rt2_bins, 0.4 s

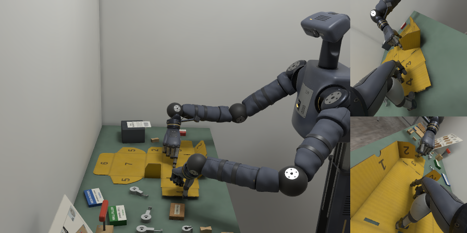R 611 -105 862, 3 1 -100, 5 100 1, 75, tips 15 -15 121, 15 105 124, 6 44 74, -10 40 66, -21 39 60. L 589 171 866, 20 -9 -98, -15 98 -12, 34, tips 15 -12 109, 16 -79 108, 6 -44 75, -10 -40 66, -21 -39 60. Base. Camera 679 1526 1678, -4 -94 -35, -100 2 4

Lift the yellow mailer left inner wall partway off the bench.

0 128 128 128 128 128 128 97 128 128 128 128 128 128 128 128 128 128 128 128 128 128 128 128 115 149 128 128 128 177 129 127 127 128 128 128 128 128 128 128 128 128 128 128 128 128 128 128
